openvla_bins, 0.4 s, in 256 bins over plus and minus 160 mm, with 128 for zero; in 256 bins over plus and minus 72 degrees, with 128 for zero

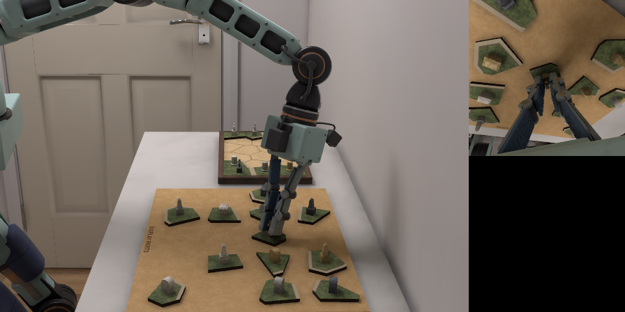R 67 116 1121, -24 96 15, 66 27 -70, 11. Base. Camera 553, 1 -93 -36

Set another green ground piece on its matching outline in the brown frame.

128 119 127 128 130 129 17 128 128 128
